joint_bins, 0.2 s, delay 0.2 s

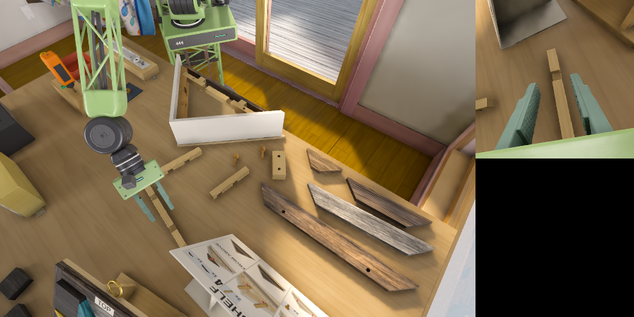R joints 16 50 86 79 27 71, 1091 -188 66, 65 28 -70, 40 -92 0, 44. Torso joints 615. Base. Camera 1398 -25 703, -55 9 -83, 23 97 -5

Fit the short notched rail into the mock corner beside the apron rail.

128 131 127 131 128 125 78 128 128 128 128
